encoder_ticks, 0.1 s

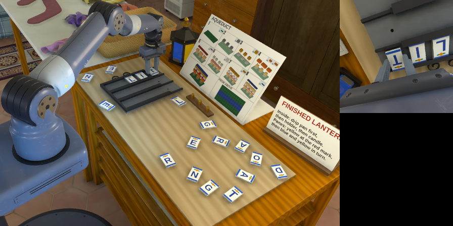R joints -18 78 30 0 73 114, 687 206 40, -1 -1 -100, -99 10 1, 34. Torso joints 539. Base. Camera -203 -763 878, 56 53 -64, 72 -69 6
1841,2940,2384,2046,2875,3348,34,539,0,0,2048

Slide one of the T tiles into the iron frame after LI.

1841,2945,2384,2046,2869,3347,0,539,0,0,2048
